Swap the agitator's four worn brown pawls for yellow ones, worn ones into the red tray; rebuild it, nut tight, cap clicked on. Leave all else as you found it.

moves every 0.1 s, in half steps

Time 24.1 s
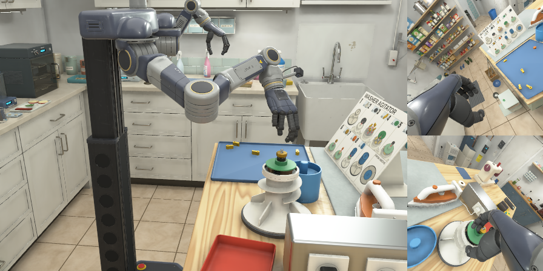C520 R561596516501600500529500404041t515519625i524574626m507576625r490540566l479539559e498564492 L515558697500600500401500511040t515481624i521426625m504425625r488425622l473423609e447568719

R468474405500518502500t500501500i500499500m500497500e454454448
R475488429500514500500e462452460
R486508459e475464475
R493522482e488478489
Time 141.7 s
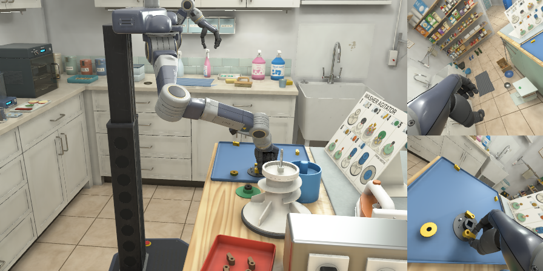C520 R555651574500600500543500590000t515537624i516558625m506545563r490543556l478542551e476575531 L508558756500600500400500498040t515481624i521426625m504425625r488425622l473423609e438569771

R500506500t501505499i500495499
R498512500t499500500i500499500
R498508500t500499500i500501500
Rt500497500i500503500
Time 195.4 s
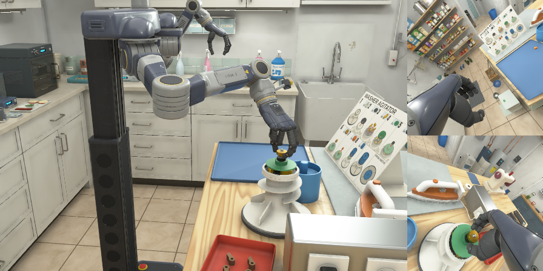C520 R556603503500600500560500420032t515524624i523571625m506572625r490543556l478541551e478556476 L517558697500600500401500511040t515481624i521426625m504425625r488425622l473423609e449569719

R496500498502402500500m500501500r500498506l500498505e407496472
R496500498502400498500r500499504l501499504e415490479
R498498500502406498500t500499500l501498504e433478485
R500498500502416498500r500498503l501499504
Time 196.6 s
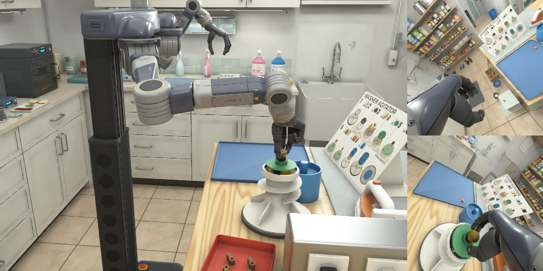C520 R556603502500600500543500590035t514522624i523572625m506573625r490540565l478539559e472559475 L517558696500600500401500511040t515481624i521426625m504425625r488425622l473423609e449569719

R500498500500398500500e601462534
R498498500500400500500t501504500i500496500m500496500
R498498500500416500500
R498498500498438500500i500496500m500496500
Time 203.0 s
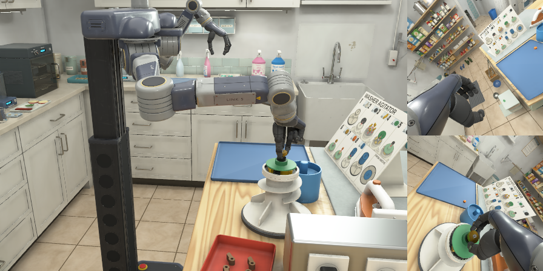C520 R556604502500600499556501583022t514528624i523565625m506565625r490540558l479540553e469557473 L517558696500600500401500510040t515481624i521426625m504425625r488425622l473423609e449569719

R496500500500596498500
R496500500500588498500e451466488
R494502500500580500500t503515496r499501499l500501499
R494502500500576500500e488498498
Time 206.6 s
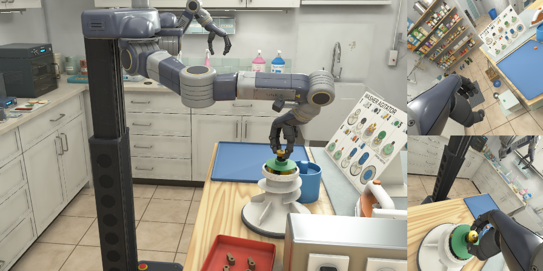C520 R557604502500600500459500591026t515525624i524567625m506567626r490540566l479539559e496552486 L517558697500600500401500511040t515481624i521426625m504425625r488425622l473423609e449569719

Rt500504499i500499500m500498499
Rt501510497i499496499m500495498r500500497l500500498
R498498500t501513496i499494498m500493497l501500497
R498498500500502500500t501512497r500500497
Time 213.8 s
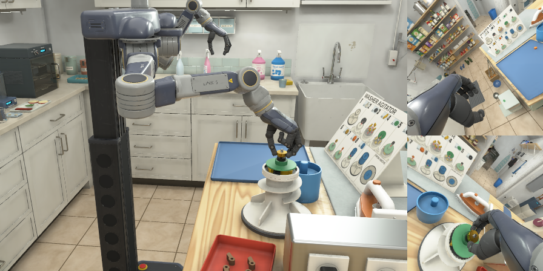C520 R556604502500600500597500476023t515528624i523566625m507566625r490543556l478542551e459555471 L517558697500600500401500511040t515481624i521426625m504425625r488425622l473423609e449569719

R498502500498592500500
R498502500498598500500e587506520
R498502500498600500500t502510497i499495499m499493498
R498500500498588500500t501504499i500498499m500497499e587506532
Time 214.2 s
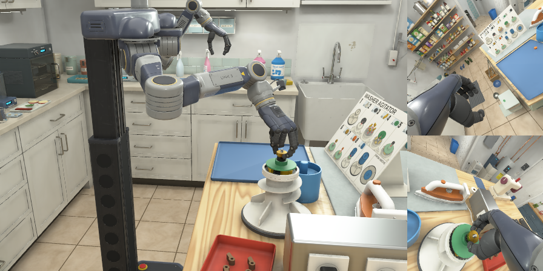C520 R556604503500600500557500418023t515528624i523566625m506566625r490543556l478542551e476557475 L517558697500600500401500511040t515481624i521426625m504425625r488425622l473423609e449569719

R498500500500570500500t500499500i500501500m500501500
R498500500500540500500t500499500i500502500m501502500
Rt500498500i500504500m500504500
R496500498500480502500t500498500i500504500
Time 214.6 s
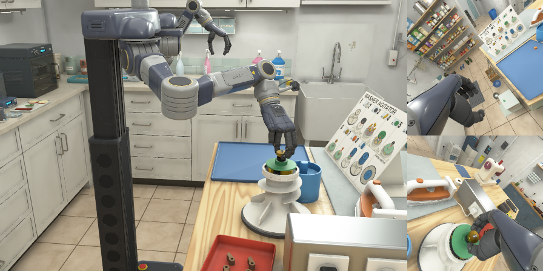C520 R557604503500600500538500407028t515525624i524569625m507569625r490543556l478542551e485558479 L517558697500600500401500511040t515481624i521426625m504425625r488425622l473423609e449569719

R496500498500450502500t500498500i500502500e457488478
R496500498500424500500t500498500i500501500m500502500r500498502l500499502
R496500500500406500500t500498500i500501500r500499504e411490468
R496500498502400500500t500498501i500501501m500502501r500498507l501498506
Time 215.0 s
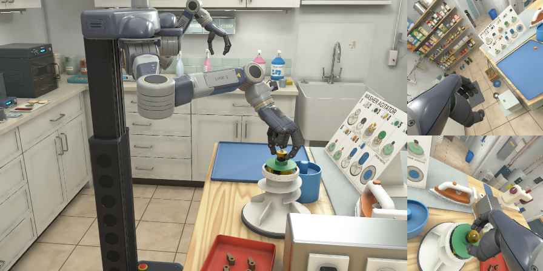C520 R556604502499600500584501445033t515523624i524571625m506571625r490542558l478541553e471556474 L517558696500600500401500511040t515481624i521426625m504425625r488425622l473423609e449569719

R496498498502402500500i500501501r500499506l501499503e423480481
R498498500502410498500r500499503l501498504e441474486
R500498500502418498500i500501500r500500502l501499503
R500498498502422498500r500500502
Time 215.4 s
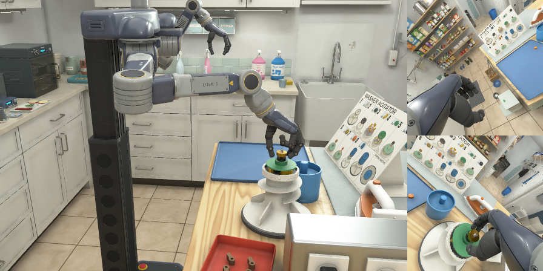C520 R556604502499600499600501509035t515522625i524572625m506572626r490541563l479539558e458552471 L517558696500600500401500510040t515481624i521426625m504425625r488425622l473423609e449569719

R500498498502424498500l500500502
R498498498502424498500r500500502
R498498500500420500500l500500501
R498498500500410500500e553518512
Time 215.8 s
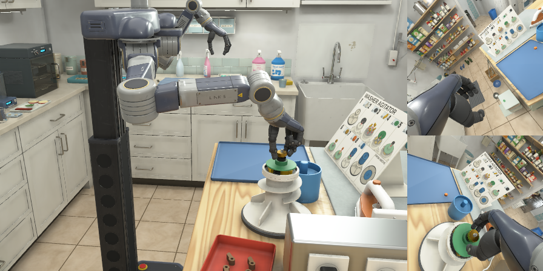C520 R556604502499600499577501563035t515522625i524573625m506572626r490541566l479539559e461558472 L517558696500600500401500511040t515481624i521426625m504425625r488425622l473423609e449569719

R500498500500404500500
R500498500500400500500e589496522
R500500500500398500500e597478528
R500498500500396500500e604464538
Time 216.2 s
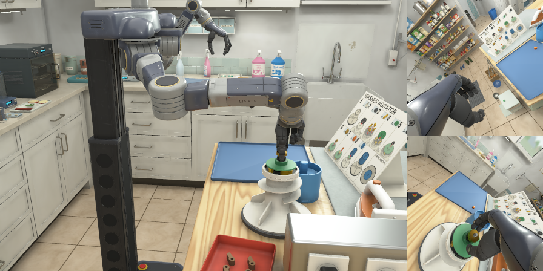C520 R557605502500600500512500599035t515522625i524573625m506572626r490541566l479539559e479557476 L517558696500600500401500511040t515481624i521426625m504425625r488425622l473423609e449569719

R498498500500404500500t500507500i500495500m500494500
R498498500500420500500
R498498500498442500500i500495500m500494500
R496498500498472500500t500503500i500495500m500499500
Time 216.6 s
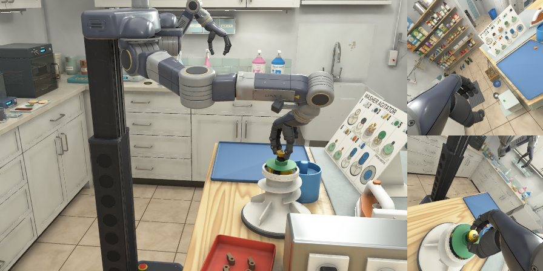C520 R557604502500600500460500592026t515527625i524568626m506567626r490541566l479539559e495553485 L517558697500600500401500511040t515481624i521426625m504425625r488425622l473423609e449569719

R496498498t501505498i500498499m500497498
Rt501512497i499496499m500495498r500500498l500501498
Rt501514496i499496499m500494498r500500497l501500497
R496498498500510500500t501512497i499495499e496494494
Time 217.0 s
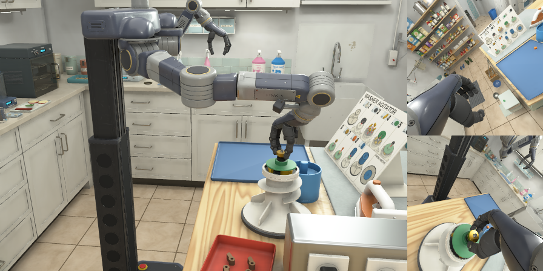C520 R557604502500600500460500592023t514529624i524567625m506567625r490541564l479539557e496552486 L517558696500600500401500511040t515481624i521426625m504425625r488425622l473423609e449569719

R496498498500532500500i499494499m500493498r500500497l501501497
R496500500498560500500t502512496i499494498r500500497l501500498
R496500498498584500500t503514496i499493498m499492497l500500498e420520457
R496500498500598498500t503516495i499493498m499491497r500500497l500500498
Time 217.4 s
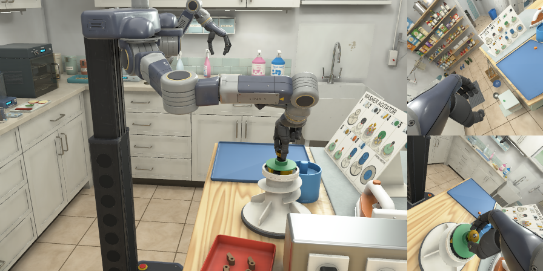C520 R557604502499600499509501600023t514529624i524567625m506567625r490541561l479539555e485555479 L517558697500600500401500511040t515481624i521426625m504425625r488425622l473423609e449569719

R496500498500602498500t503517495i499492498l500500498e398518462
R496500500500602498500r500501497l500501498
R496500500500600498500l500501498e413494478
R496500500500596498500
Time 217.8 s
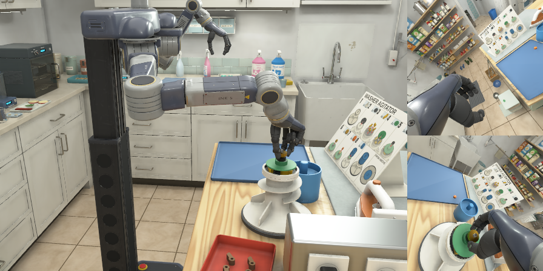C520 R556604502499600499576501565022t515529624i524567625m506566625r490541558l478541552e464556472 L517558696500600500401500510040t515481624i521426625m504425625r488425622l473423609e449569719

R496500500500586498500r500501498l500501499e451464488
R498500500500578498500
R498500500500574500500e492470496
R498500502500574500500e504514502
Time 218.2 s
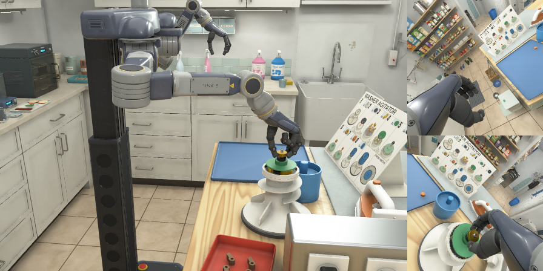C520 R556604502499600500599501512022t515529624i524567625m506566625r490542556l478541551e457549470 L517558696500600500401500511040t515481624i521426625m504425625r488425622l473423609e449569719

R498500502500576500500e516548507
R498500500500582500500
R498500500500590500500
R500500500500596500500
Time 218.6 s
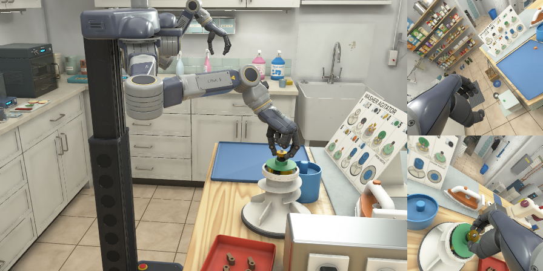C520 R556604502500600501587500450022t515529624i524567625m506566625r490542556l478541551e464556472 L517558696500600500401500511040t515481624i521426625m504425625r488425622l473423609e449569719

R500500500498600500500
R500498500498592500500t500509498i499496499m500496499e593504532
R500498500498576500500t500501500i500501500m500501500
R500498498500552500500t500499500i500502500m500502500
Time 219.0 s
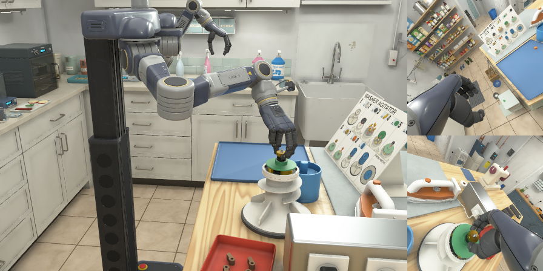C520 R556604503500600500541499409024t514527624i524567625m506567626r490542556l478541551e482558478 L517558697500600500401500511040t515481624i521426625m504425625r488425622l473423609e449569719

R498500498500524500500t501498500i500503500m500503500
R498500498500492500500t502497500i500504500m500504500
R496500498500462502500t502495500i500504500m500504500r500499502l500499502e469488483
R496500498502434502500i500502500r500497503l500499504
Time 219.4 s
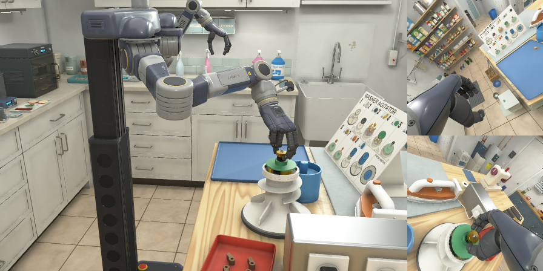C520 R556604503500600500553500415033t515523625i524572625m506571625r490541557l478541552e482558478 L517558697500600500401500511040t515481624i521426625m504425625r488425622l473423609e449569719

R496500500502412502500t500497500r500499506l500499503e417492467
R496500500502402500500m501501500r500499504l501499505e407490470
R496498498502400500500r500500503
R496498498502406498500r500500502l501499504e431478485
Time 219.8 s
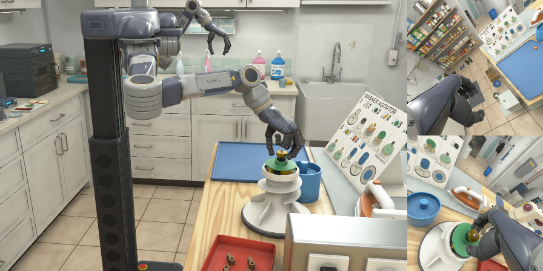C520 R556604502499600500596501472036t515521625i524572625m506572625r490540562l479539557e464556472 L517558696500600500401500510040t515481624i521426625m504425625r488425622l473423609e449569719

R500498498502416498500r500500502l500500502
R500498498502422498500r500500502
R500498500502424498500r500500502l500500501
R500498498502424498500
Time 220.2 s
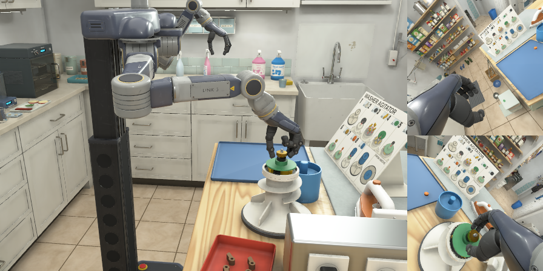C520 R556604502499600500595501531036t515521625i524572625m507572625r490540565l479539559e457555471 L517558696500600500401500511040t515481624i521426625m504425625r488425622l473423609e449569719

R500498500502422500500r500500502
R498500500500414500500e544520510
R498500500500406500500
R500498500500400500500e581496519
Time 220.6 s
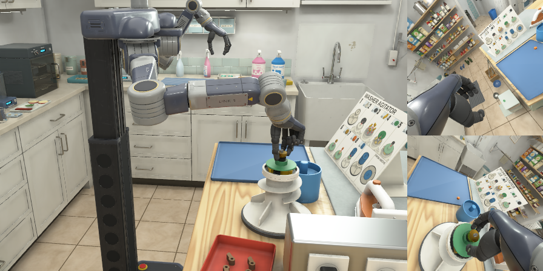C520 R556605502499600500555500583036t515521625i524572625m507572625r490540566l479539560e466559473 L517558696500600500401500511040t515481624i521426625m504425625r488425622l473423609e449569719

R500498500500398500500
R500498500500398500500e601470534
R498498500500398500500t500504500i500497500m500496500
R498496500500412500500t500506500i500496500m500495500
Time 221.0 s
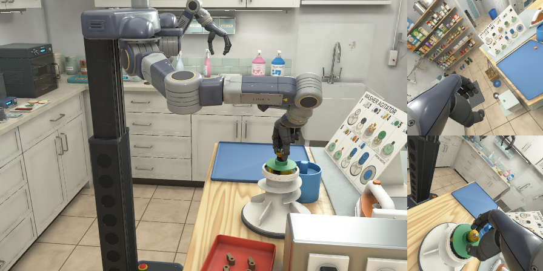C520 R557604502500600501482499598033t515523625i524570625m507571625r490540566l479539560e487555480 L517558696500600500401500511040t515481624i521426625m504425625r488425622l473423609e449569719

R498498500498432500500i500496500m500495500e570478541
R498498498498462500500t500505500i500496500m500495500
R496498498498486500500t500504500i500498500m500499500
R496500498t500506499m500497499r500500499l500500499
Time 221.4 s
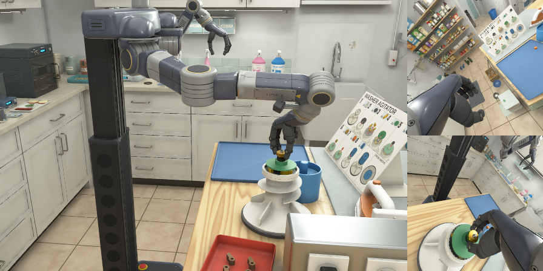C520 R557604502500600500458500591025t515527625i524568625m506567626r490540566l479539560e496552486 L517558697500600500401500511040t515481624i521426625m504425625r488425622l473423609e449569719

Rt501512497i499495499m500495498r500500497l500500497
R496500498500504500500t501517495i499493498m499491497l501500497
R496500498500524500500r500500497
R496500498500550500500t502517495i499491498m500490496r500500497l501501498
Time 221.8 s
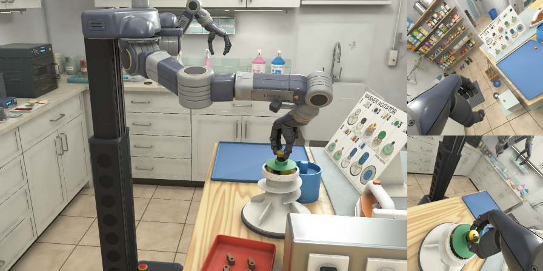C520 R557604502500600500471500596023t515529624i524567625m506567625r491540563l479539557e494553484 L517558697500600500401500511040t515481624i521426625m504425625r488425622l473423609e449569719

R496500498500576500500l501500498e430516459
R496500498500594498500r500500497l500500498
R494500498500600498500r500500497l500500498e400518458
R496500500500602500500
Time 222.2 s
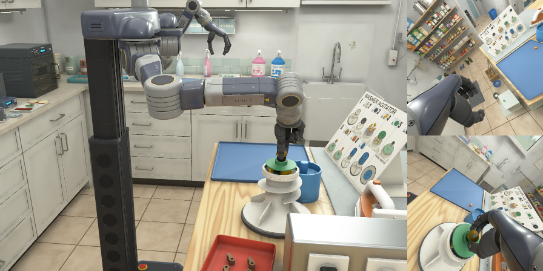C520 R556604502500600499539501592022t515529624i524567625m507567625r491540560l479540554e476556475 L517558696500600500401500510040t515481624i521426625m504425625r488425622l473423609e449569719

R496500500500602500500r499501497l500501498e411500476
R496502500500600498500
R496500500500590498500e441472486
R496500500500580498500t503517495r500501499l500501499
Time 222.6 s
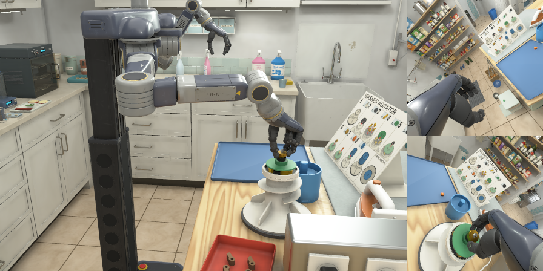C520 R556604502500600500590500544022t515529624i524567625m507566625r490540557l479541552e460554471 L517558696500600500401500510040t515481624i521426625m504425625r488425622l473423609e449569719

R496502500500574498500
R496502502500574500500e494494498
R498500502500574500500r500501499l500501499e510540506
R498500502500578500500e526548509
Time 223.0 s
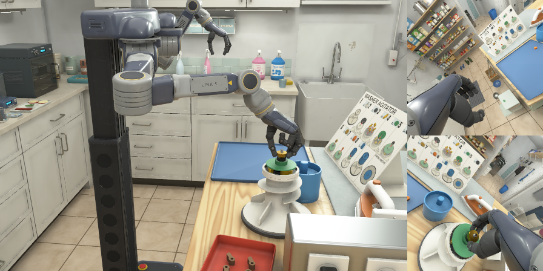C520 R556604502500600500599500489022t515529624i524567625m507566625r490541556l478542551e458553471 L517558696500600500401500511040t515481624i521426625m504425625r488425622l473423609e449569719

R498502500498586500500
R500502500498594500500r500502499
R500500500498598500500e589506522
R500500500498598500500t502512497i498494498m499494498r500501500
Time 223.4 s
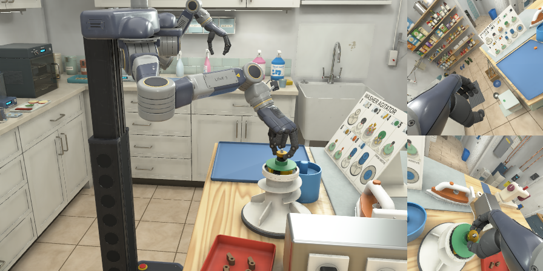C520 R556604503501600500568500427022t516529624i524566625m507566625r490543556l478542551e471558474 L517558697500600500401500510040t515481624i521426625m504425625r488425622l473423609e449569719

R500500500498584502500t500504499i500498499m500498499r500499500e587506534
R500500500500564502500t500499500i500501500m500501500
R498500500500536500500t500498500i501503500m501503500r500499500
R496500498498506500500t501498500i500504501m500504500
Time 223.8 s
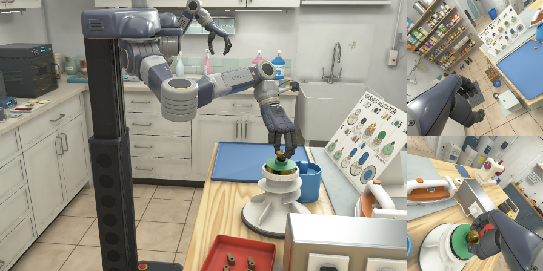C520 R557605503501600500535500406027t515526625i525568625m507568625r490542556l478542551e484559480 L517558697500600500401500511040t515481624i521426625m504425625r488425622l473423609e449569719

R496500498500472502500t501496500i500505500m500504500r500500501l500500501
R496500498500444502500t501495500m500504500r500499504l500499501e453488476
R496500498500420502500t500496500i499502500m500502500r500499503l500498503
R496498498500406500500t500498500r500499506l501498506e413488470
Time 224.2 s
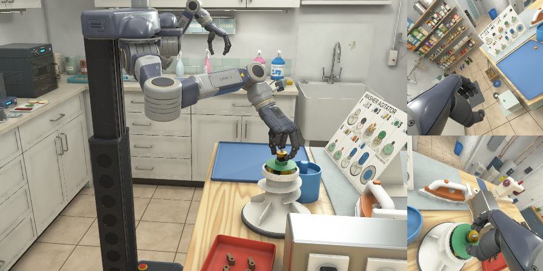C520 R556605502499600500574500433036t515521625i524572625m507572625r491541559l478541553e475558475 L517558697500600500401500511040t515481624i521426625m504425625r488425622l473423609e449569719

R496498500502400500500l501499503
R496500500502402500500l501498503e427480483
R498498498502412498500r500500502l501499503
R500498498502420498500r500500502e468492495
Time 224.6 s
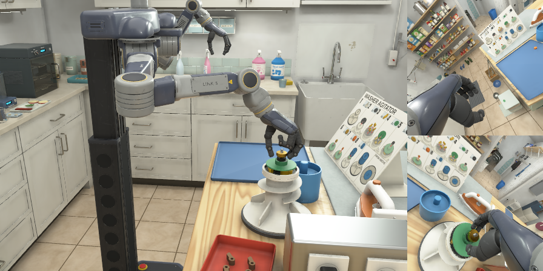C520 R556605502499600500600501497036t515521625i524572626m507572625r491541563l479539558e459554471 L517558696500600500401500511040t515481624i521426625m504425625r488425622l473423609e449569719

R500498498502422498500l500500502
R500498498502424498500r499500502l500500501
R498498500502424500500l500500501
R498498500500418500500
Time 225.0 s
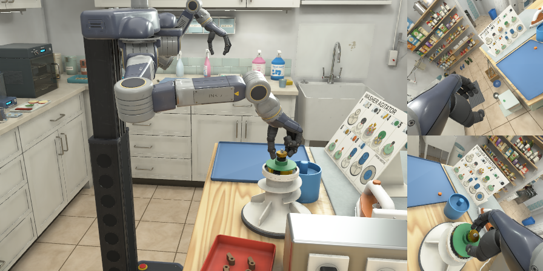C520 R556605502499600500585501552036t515521625i524572626m507572625r490541566l479539559e459557471 L517558696500600500401500511040t515481624i521426625m504425625r488425622l473423609e449569719

R500498498500408500500r500500501e557512512
R500500500500402500500
R500498500500400500500
R498498500500398500500e599476530
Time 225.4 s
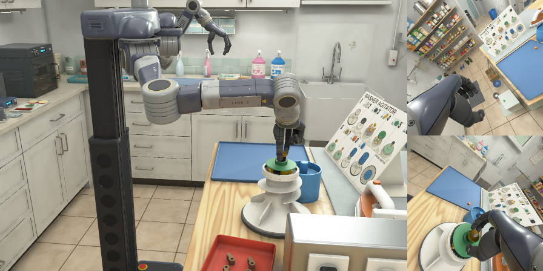C520 R556605502500600500527500596036t515521625i524572626m507572625r490540566l479539560e474559475 L517558696500600500401500511040t515481624i521426625m504425625r488425622l473423609e449569719

R500498500500396500500e606462540
R500498500500406500500t500506500i500494500m500495500
R498498502500424500500
R496498500498450500500i500494500m500495500
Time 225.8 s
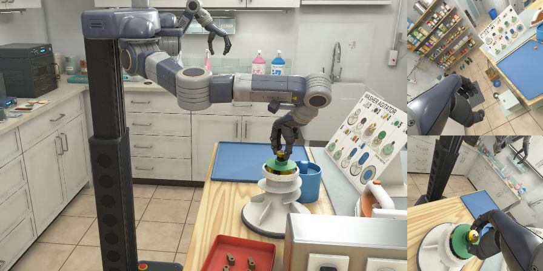C520 R557604502500600501464499593027t516526625i524568626m507568625r490540566l479539560e494553484 L517558697500600500401500511040t515481624i521426625m504425625r488425622l473423609e449569719

R496498498498478500500t499505500i500495500m500495500
R496500498498494500500t500504499i500497499m500499500r500500499
Rt500510497i499495498m499497498r500500497l500500498
R498500496t501515495i499493497m499495497l501500497
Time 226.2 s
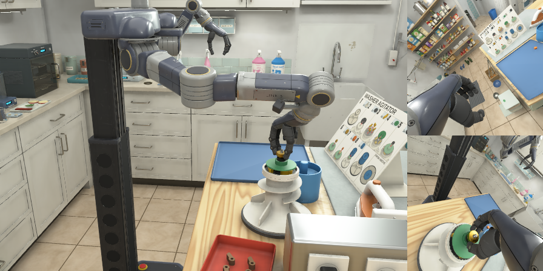C520 R557605502500600500459500591024t515528624i524567625m506567625r490541565l479539559e496553486 L517558697500600500401500510040t515481624i521426625m504425625r488425622l473423609e449569719

Rr500500497
Rt501514496i499491498m500493498r500500497l501501497
R498498500500514500500t501510497i499492498e490494492
R496498500500540500500t501509498m500494499r500500497l500500498
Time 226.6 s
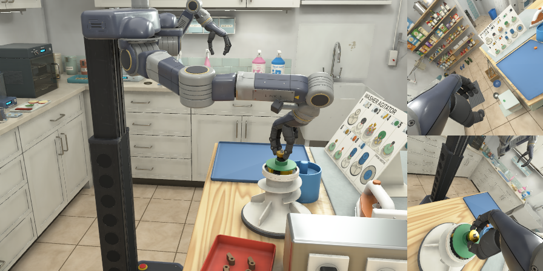C520 R557605502500600500467500594023t515528624i524566625m506566625r490540561l479540555e495552485 L517558697500600500401500511040t515481624i521426625m504425625r488425622l473423609e449569719

R496500498498566500500r500500497l500500498
R496500498500586498500t501512497m500494498l500500498e416522455
R496500498500598498500t502514496i498492498m500493497r500501497l500501498
R496500498500602500500t502516496i498491498l500501498e398514464
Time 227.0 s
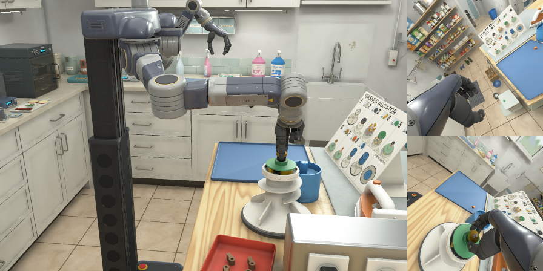C520 R556605502500600499532501595023t514528624i524566625m506566625r490541558l479540553e478556476 L517558697500600500401500510040t515481624i521426625m504425625r488425622l473423609e449569719

R498500498500602500500m500492497
R498500498500602498500r500501499l500501499
R498500498500596498500r500501499l500501499e433480485
R498500498500584498500
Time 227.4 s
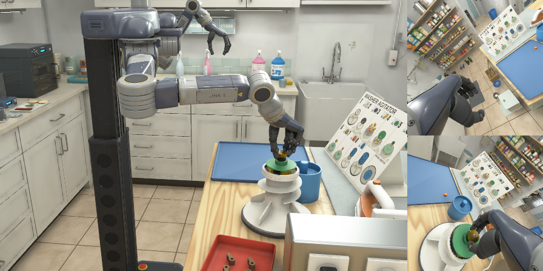C520 R556604502499600500587501549022t515529624i524566625m506566625r490542557l478541551e461555471 L517558697500600500401500510040t515481624i521426625m504425625r488425622l473423609e449569719

R498500500500576498500e472456491
R496500500500574498500i499490497r499501499e488478496
R496500500500574500500e504526504
R498500500500576500500e520550509
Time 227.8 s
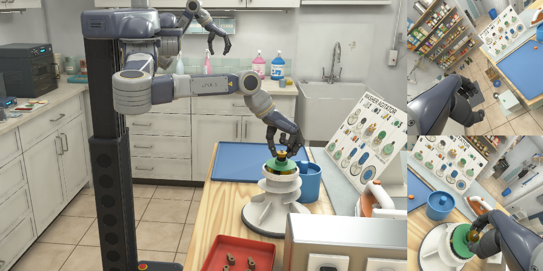C520 R556605503500600500600500495022t515529624i525566625m506566625r490543556l478542551e457553471 L517558697500600500401500511040t515481624i521426625m504425625r488425622l473423609e449569719

R498500498500584500500
R498500498500590500500
R498500500498596500500
R498500500498600500500t503514496i498491498m500493498e597504528
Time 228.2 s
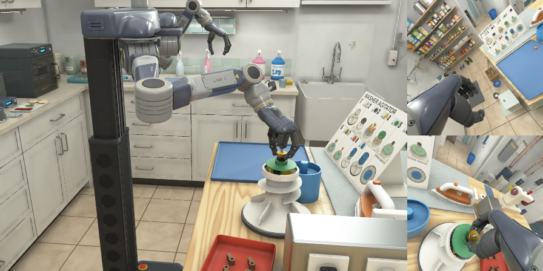C520 R556605503500600500573500432022t515529624i525566625m506566625r489543556l478542551e470558474 L517558697500600500401500510040t515481624i521426625m504425625r488425622l473423609e449569719

R498500498500590500500t501506498i499496499m500497499
R498498498500574500500t500499500i500501500m500501500
R498500500500546500500t500499500i500502500m500502500
Rt500498500i500503500m500503500
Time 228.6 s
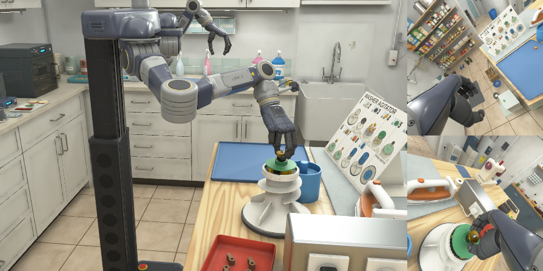C520 R557605503501600500536500407026t514526624i525567625m506568625r489543556l478542551e484560480 L517558697500600500401500511040t515481624i521426625m504425625r488425622l473423609e449569719

R496500498500486502500t500497500i500504500m500504500
R496498498500456502500t500495500i500504500m500505500r500498502l500499501e463486480
R496500498500430500500m500503500r500498506l501498505
R496500498500410500500i499502500r500500505l500499504e415488468
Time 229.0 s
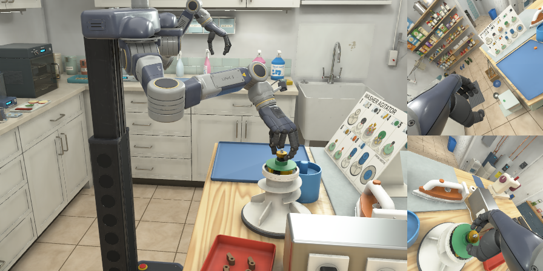C520 R556605503499600500569500427035t514522624i525571625m506572625r490541559l478540554e477559476 L517558697500600500401500511040t515481624i521426625m504425625r488425622l473423609e449569719

R496500498502400500500r500499503l501499503
R496498498502400500500r500500502l500500502e417486479
R498498500502406498500r500500502e435476485
R500498500502416498500r500500502l500500502
